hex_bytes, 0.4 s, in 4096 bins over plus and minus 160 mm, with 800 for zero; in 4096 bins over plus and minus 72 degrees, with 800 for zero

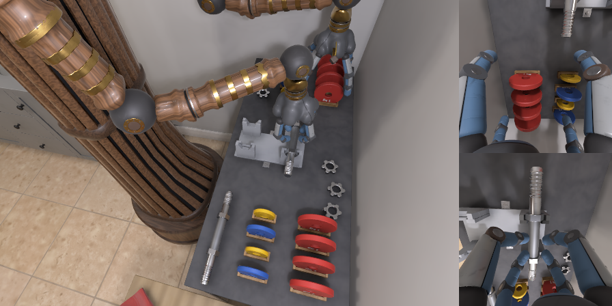R 155 703 520, 10 99 -3, 54 -8 -84, 39, tips 0 -31 176, 29 4 176, 4 28 175, -29 -3 176. L 293 665 754, 0 100 -1, -86 0 -50, 195, tips 0 110 179, 110 0 179, 0 -110 179, -110 0 179. Base. Camera 1621, -8 84 54, 100 9 0

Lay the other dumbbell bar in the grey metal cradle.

7FC8067E0800800800BD18007E28048277DE8117E88288117DE819811800800800800800800000800800800800800800800800800800800800800800800
